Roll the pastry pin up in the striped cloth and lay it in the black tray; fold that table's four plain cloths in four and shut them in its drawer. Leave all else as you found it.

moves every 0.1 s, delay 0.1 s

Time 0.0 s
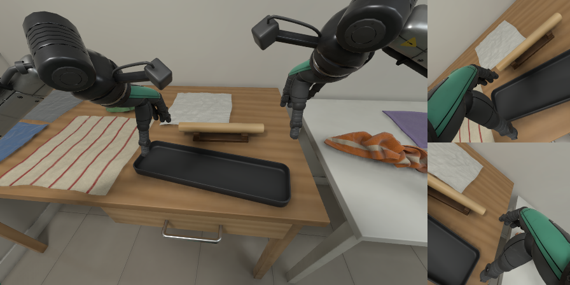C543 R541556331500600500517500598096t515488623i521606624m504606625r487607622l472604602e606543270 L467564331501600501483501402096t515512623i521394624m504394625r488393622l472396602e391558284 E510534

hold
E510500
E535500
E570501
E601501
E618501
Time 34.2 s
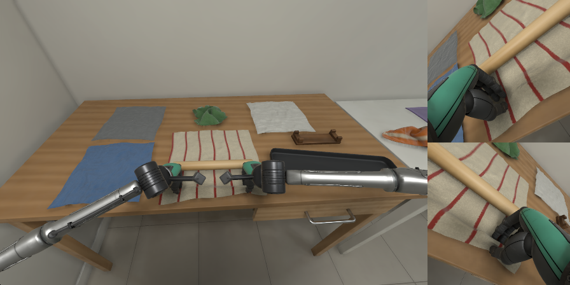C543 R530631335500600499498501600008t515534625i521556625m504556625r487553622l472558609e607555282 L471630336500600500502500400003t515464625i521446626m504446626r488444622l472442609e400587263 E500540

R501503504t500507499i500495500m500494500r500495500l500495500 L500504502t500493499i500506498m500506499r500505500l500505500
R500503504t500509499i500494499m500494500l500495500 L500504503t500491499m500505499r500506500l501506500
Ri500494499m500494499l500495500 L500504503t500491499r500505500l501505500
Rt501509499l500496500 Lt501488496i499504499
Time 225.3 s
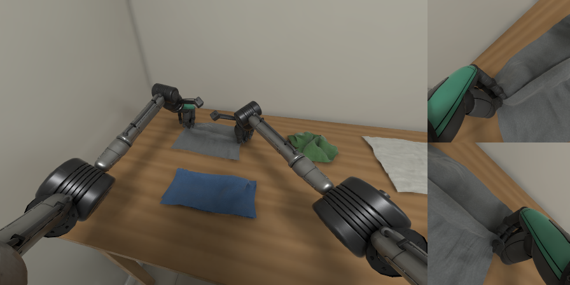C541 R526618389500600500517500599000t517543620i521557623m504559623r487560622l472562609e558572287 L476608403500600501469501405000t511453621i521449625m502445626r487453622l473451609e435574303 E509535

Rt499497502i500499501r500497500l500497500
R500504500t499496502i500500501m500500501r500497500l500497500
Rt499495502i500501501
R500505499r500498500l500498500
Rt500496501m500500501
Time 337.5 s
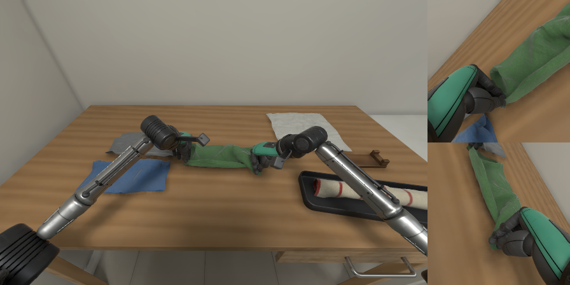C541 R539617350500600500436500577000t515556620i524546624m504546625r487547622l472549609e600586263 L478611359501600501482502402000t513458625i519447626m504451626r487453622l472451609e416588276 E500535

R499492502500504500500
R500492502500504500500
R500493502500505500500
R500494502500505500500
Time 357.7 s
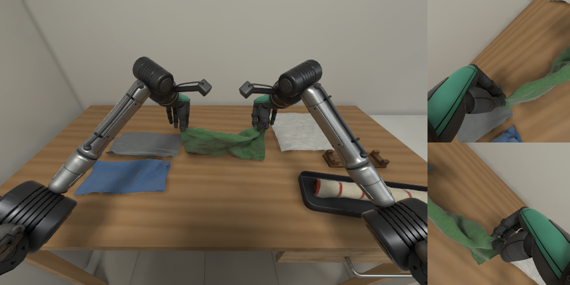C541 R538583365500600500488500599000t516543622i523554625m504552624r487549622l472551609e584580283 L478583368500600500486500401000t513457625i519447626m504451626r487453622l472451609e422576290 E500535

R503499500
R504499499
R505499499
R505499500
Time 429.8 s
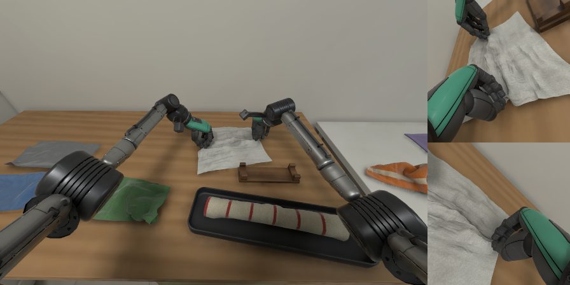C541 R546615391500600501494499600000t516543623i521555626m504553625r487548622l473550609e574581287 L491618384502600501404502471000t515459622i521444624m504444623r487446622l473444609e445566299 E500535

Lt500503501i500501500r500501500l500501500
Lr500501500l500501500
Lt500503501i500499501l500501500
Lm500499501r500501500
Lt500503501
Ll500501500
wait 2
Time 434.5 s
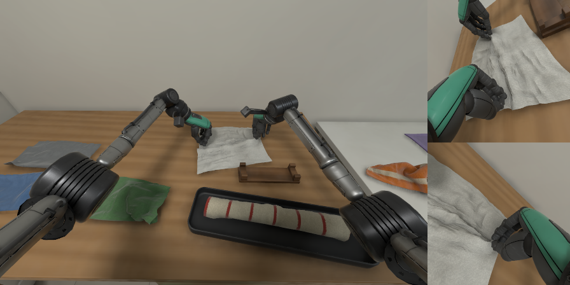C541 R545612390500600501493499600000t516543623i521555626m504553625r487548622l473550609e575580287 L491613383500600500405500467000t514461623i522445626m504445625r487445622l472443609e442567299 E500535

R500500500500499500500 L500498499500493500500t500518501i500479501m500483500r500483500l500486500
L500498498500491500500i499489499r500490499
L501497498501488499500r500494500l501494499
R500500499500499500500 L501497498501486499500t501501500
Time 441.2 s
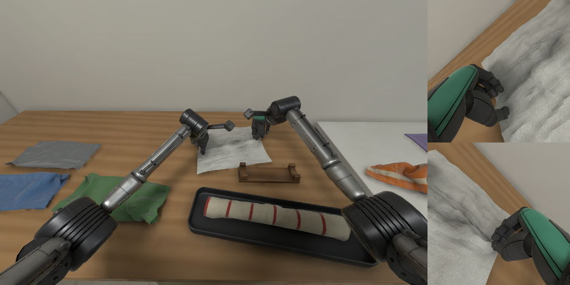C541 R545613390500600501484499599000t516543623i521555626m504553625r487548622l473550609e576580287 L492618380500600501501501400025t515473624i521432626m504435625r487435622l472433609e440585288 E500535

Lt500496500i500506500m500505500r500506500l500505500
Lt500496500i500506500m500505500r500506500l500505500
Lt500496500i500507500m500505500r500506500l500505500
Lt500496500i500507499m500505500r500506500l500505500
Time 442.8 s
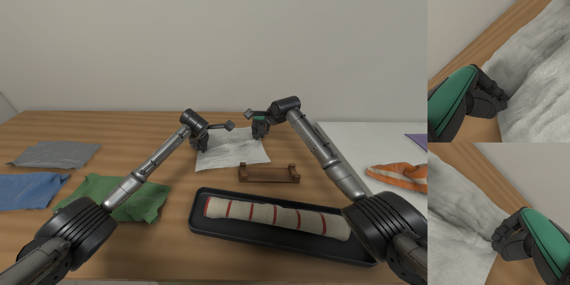C541 R545613390500600501484499599000t516543623i521555626m504553625r487548622l473550609e576580287 L492618380500600501501501400000t515463625i522451625m505451626r487453622l473451609e440585288 E500535

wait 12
L500502500
R500499500500501500500 L500500500
R500497500 L500497501500499501500
R500496500 L500494501t504479491
R500494499500501500500 L500490501
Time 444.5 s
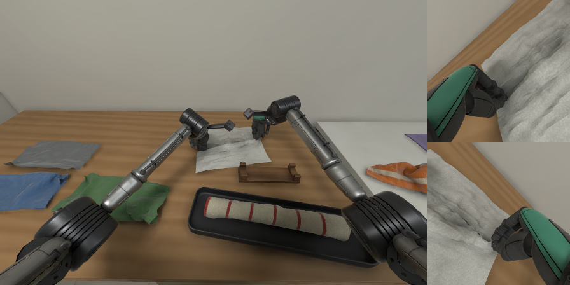C541 R545612389500600501485499599000t516543623i521555626m504553625r487548622l473550609e576580286 L492617379499600501502501400000t514455622i522452625m505453625r487453622l473451609e440585288 E500535

R500492498500502499500 L500488501
R500491498 L500486502t504480490
R500490498500501500500 L499486502
R501489498500502500500 L499485503500501500500t504480490
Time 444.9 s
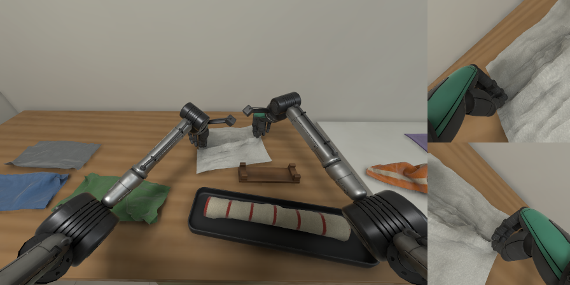C541 R545609389501600501487499599000t516543623i521555626m504553625r487548622l473550609e577580287 L492612380499600501502501400000t514454623i522451625m505453625r487453622l473451609e441583290 E500535

R501488498 L499485503t502489496i498507497m500501498r500496500l500496500
R500488498499501500500 L499486502t503489495
R500488497499501500500 L499486502t502493497i498506497m500500498
R500487498500502500500 L500486502499501500500t501498498i499504498m499500499
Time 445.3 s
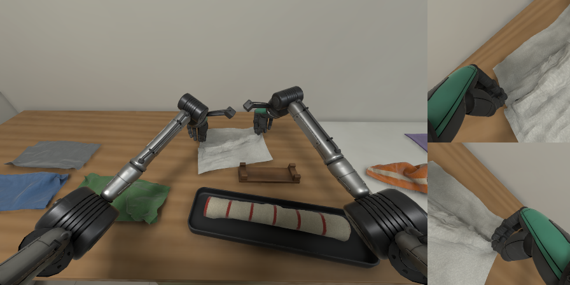C541 R546604388500600500489500599000t516543623i521555626m504553625r487548622l473550609e577579287 L491606381499600501501501400000t514454623i522449626m504451625r487450622l473448609e441581291 E500535

R501487498 L499486502t501502500i500502499m499499500
R501487498500501500500 L499486502m499499501
R500487497499501500500 L499485502t500501500m500499501
R500487497 L499486502
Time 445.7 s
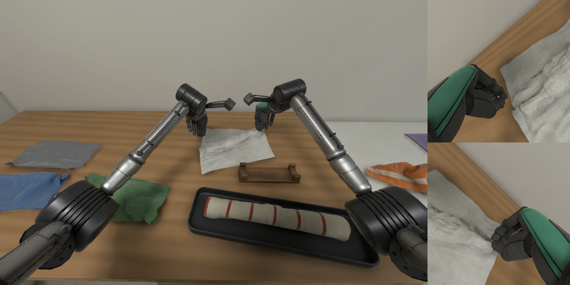C541 R546599387501600500491500600000t516543623i521555626m504553625r487548622l473550609e577577288 L491600382499600500500500400000t514456623i522449626m503450625r487449622l473448609e441578293 E500535

R500487497500501500500 L499486502500501500500
R501486498500502500500 L499485502
R501486497 L499485502500501500500
R500486497500501500500 L499486502
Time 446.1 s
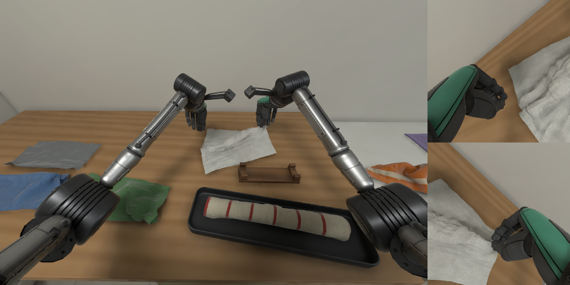C541 R546593386501600500494500600000t516543623i521555626m504553625r487548622l473550609e578576289 L490594383499600500499500400000t514457622i522449625m503450625r487449622l473448609e442575295 E500535

R500487497500501500500 L499486502500501500500
R500486498500501500500 L499486502
R501486498500501500500 L499486502
R501486497500501500500 L499486502
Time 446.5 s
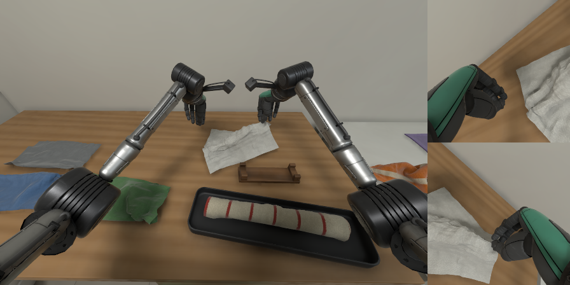C541 R546588385501600500495500600000t516543623i521555626m504553625r487548622l473550609e578574290 L490588384500600500498500400000t514457622i522449625m503450625r487449622l473448609e442572296 E500535

R501488497500501500500 L499487501500501500500m501501500
R500490498500501500500 L499489501
R500491499 L499491501
R500493499500501500500 L499494501
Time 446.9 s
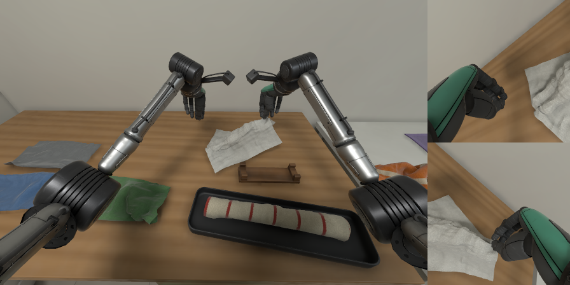C541 R547583384501600500496500600000t516543623i521555626m504553625r487548622l473550609e578573291 L490583385499600500497500400000t514457623i522449625m504450625r487449622l473448609e443570298 E500535

R500495499 L500495501
R500497499 L500497500
hold
hold
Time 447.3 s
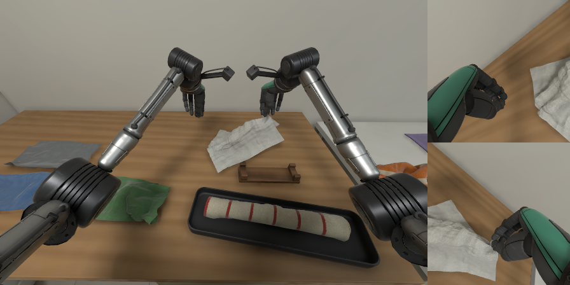C541 R547581384501600500497500600000t516543623i521555626m504553625r487548622l473550609e578572291 L489582385500600500497500400000t514457623i522449625m504450626r487449622l473448609e443569298 E500535

hold
hold
hold
R500502501 L500502500t501500500i500501500m500500499r500499500l500499500
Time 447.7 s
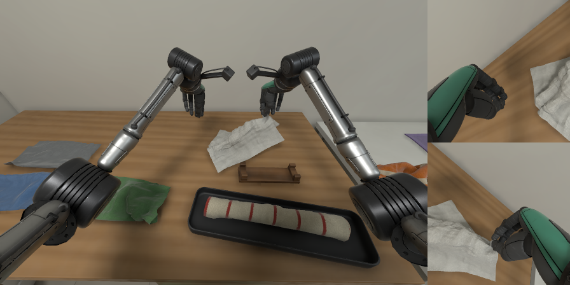C541 R547581384501600500497500600000t516543623i521555626m504553625r487548622l473550609e578572291 L489582385500600500497500400000t514457623i522449625m504450626r487449622l473448609e443569298 E500535

R500505502 L499504500t500508501i500493501m499492500r500492501l498492501
R500508503500499500500 L498508499t500520502i502482502m499482501r500482501l498483501
R499510504 L498510499t500526501i500474501m500478502r500480500l499480500
R499513505500499501500 L498513499i499479499m500480500r501487499
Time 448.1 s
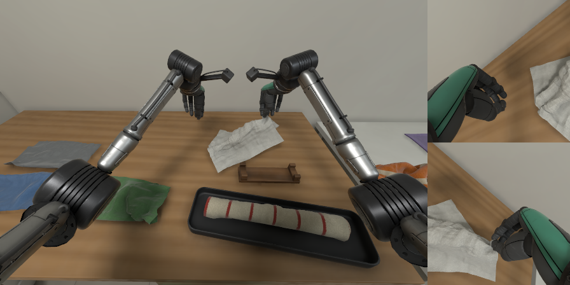C541 R547584385501600500496500600000t516543623i521555626m504553625r487548622l473550609e578573291 L489584385500600500497500400017t514470624i523437627m503438626r487437623l471435610e442571297 E500535

R499516506 L497515499500499500500i498489499r500490499l501490499
R500518507500499500500 L496518498i499497499m500495499r500493499l501493499
R500520507500498500500 L496519498501499500500t501501500r500495500
R500520507 L497518499501499500500t501499501i499501500l501498500e493508495
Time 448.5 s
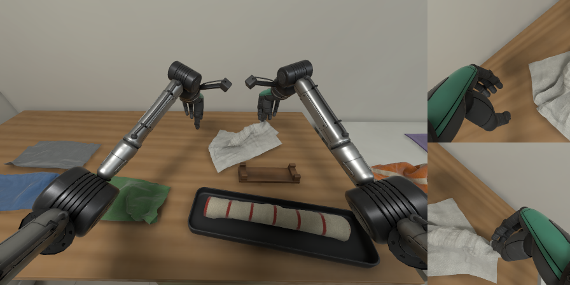C541 R546591388500600500495500600000t516543623i521555626m504553625r487548622l473550609e576574290 L488591385499600500498500400047t514484624i522422626m504423626r487423621l472422609e441575295 E500535

R499520506501499500500 L497517498500499500500i499501500
R499520505501498500500 L498516499500499500500
R500520505 L498515499500498500500
R500521505500498500500 L499514499
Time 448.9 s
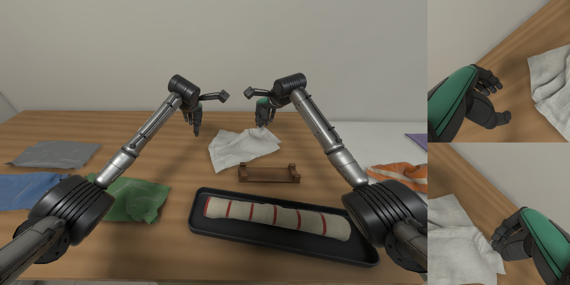C541 R546600390500600500492500600000t516543623i521555626m504553625r487548622l473550609e575576289 L487598384499600501500501400045t515483625i521423626m504423626r488422622l473420609e439577293 E500535

R500521504 L499513498500499500500
R499520503501498500500 L499513498500499500500
R500518503 L499512499
R500515503501499500500 L499509500500499500500
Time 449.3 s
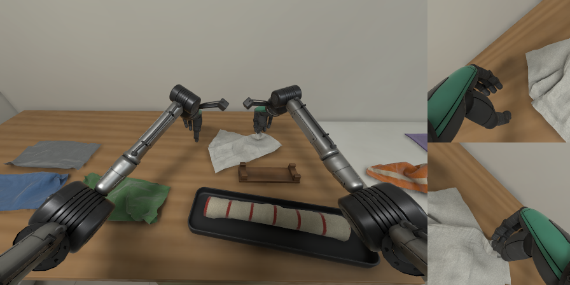C541 R546608392500600501490499599000t516543623i521555626m504553625r487548622l473550609e574578289 L486604384499600501502501400045t515483625i521423626m504423626r488422622l473421609e439580292 E500535

R500512503500499500500 L500508499
R500509502500499500500 L500506499
R500506501 L500504499
R500504500
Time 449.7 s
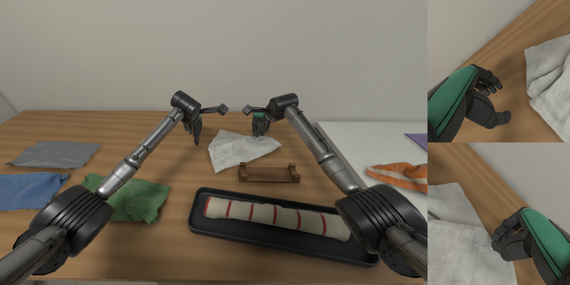C541 R546613393500600501488499599000t516543623i521555626m504553625r487548622l473550609e573578289 L486607384499600501502501400045t515483625i521423626m504423626r488422622l473421609e439581291 E500535

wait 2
L500500500
hold
R500498500 L500500500500499500500
R501496500
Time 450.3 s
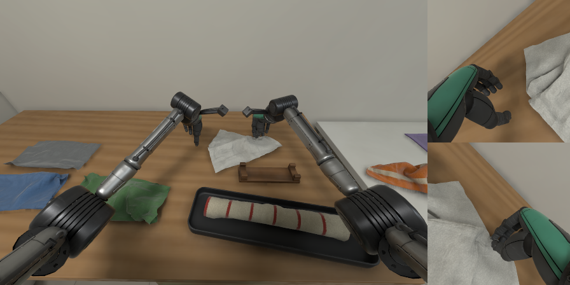C541 R546614393500600501488499599000t516543623i521555626m504553625r487548622l473550609e573579289 L486608383499600501503501400045t515483625i521423626m504423626r488422622l473421609e439581291 E500535

R502494500
R504492499
R504490499500499500500
R505489499
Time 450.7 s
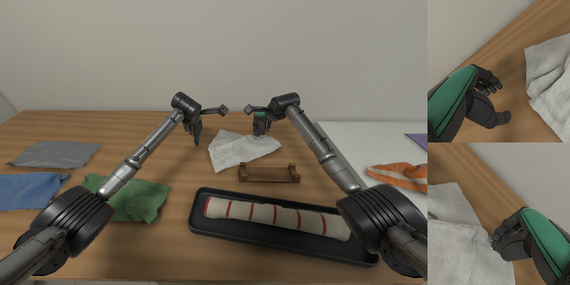C541 R547611393500600501488499599000t516543623i521555626m504553625r487548622l473550609e574578289 L486608384499600501503501400045t515483625i521423626m504423626r488422622l473421609e439581291 E500535

R507490499499500500500
R508491498
R509493497
R510494496
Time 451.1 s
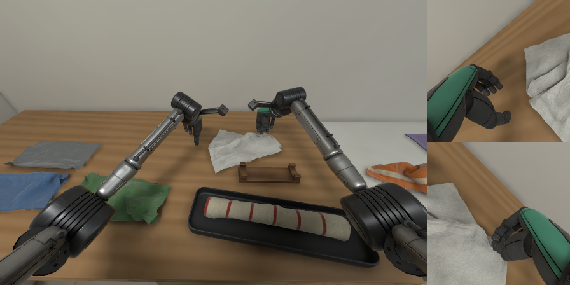C541 R551607392500600500488500599000t516543623i521555626m504553625r487548622l473550609e576577289 L486608384499600501503501400045t515483625i521423626m504423626r488422622l473421609e439581291 E500535

R510495495
R511496495
R509497495
R508497496
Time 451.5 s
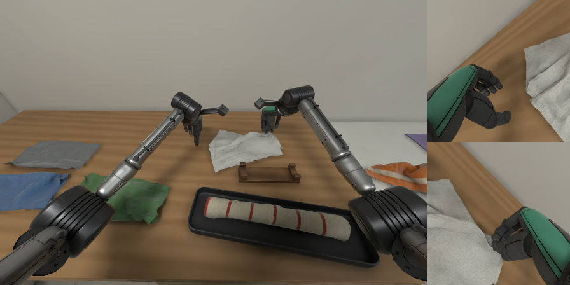C541 R555606390500600500488500599000t516543623i521555626m504553625r487548622l473550609e579578287 L486608384499600501503501400045t515483625i521423626m504423626r488422622l473421609e439581291 E500535

R506498497
R504498499
R502499499
hold
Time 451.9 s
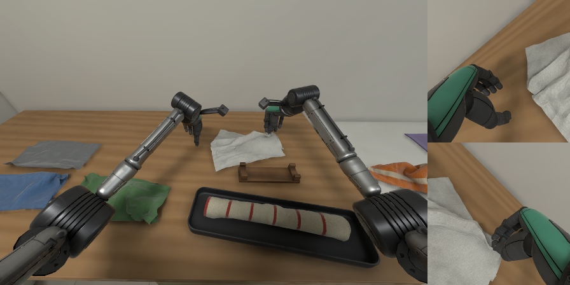C541 R557605390500600500488500599000t516543623i521555626m504553625r487548622l473550609e580578286 L486608384499600501503501400045t515483625i521423626m504423626r488422622l473421609e439581291 E500535

hold
hold
L503499500t500505500i500495500m500495500r500496500l500495500
L506499500t500506500r500495500
L509500500l500496500
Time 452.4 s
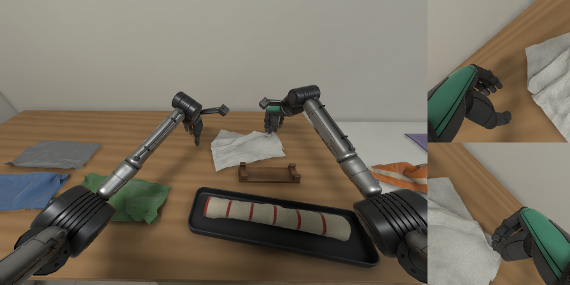C541 R557605390500600500488500599000t516543623i521555626m504553625r487548622l473550609e581578286 L487607384499600501503501400052t515487625i521419626m504419626r488419622l472417609e440580291 E500535

L511501500501500500500
L515501501
L519500501
L520500501
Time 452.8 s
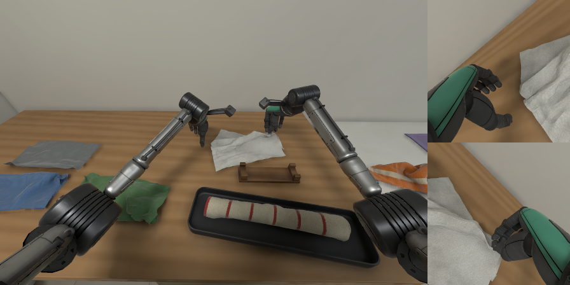C541 R557605390500600500488500599000t516543623i521555626m504553625r487548622l473550609e581578286 L493608384499600501503501400056t515489625i521418626m504418626r488417622l472415609e444580292 E500535

L520501501
L519503501501500499500
L517505501
L514509501
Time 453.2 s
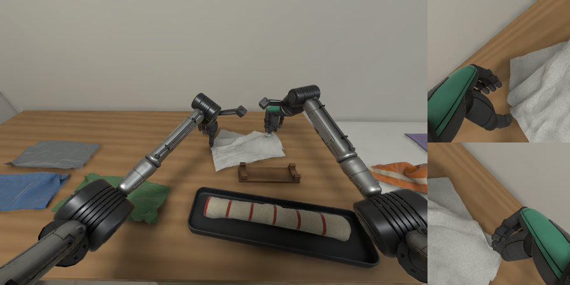C541 R557605390500600500488500599000t516543623i521555626m504553625r487548622l473550609e580578286 L501609384500600502503502400056t515489625i521418626m504418626r488417622l472415609e450578293 E500535

L511511501
L508512500
L504512500
L501510500
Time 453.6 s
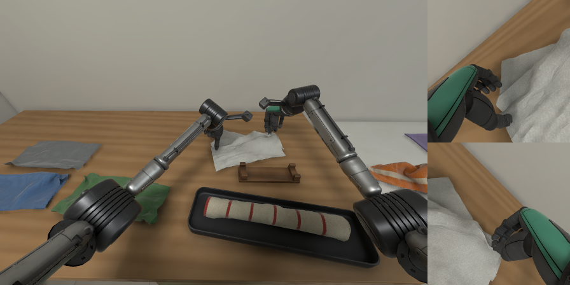C541 R557605390500600500488500599000t516543623i521555626m504553625r487548622l473550609e580578286 L505614385500600502503502400056t515489625i521418626m504418626r488417622l472415609e452579292 E500535

L501506500
L501503499
L500501499
hold
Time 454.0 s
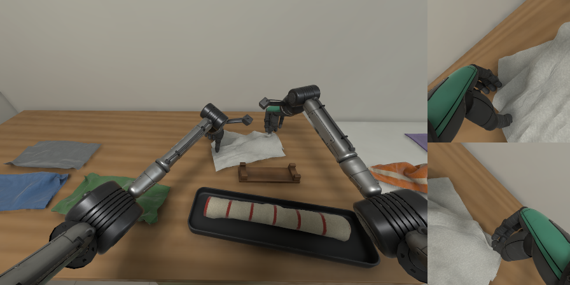C541 R557605390500600500488500599000t516543623i521555626m504553625r487548622l473550609e580578286 L505616385500600502503502400056t515489625i521418626m504418626r488417622l472415609e453579292 E500535

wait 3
L500500500
L500502500
L500503500
L500503500
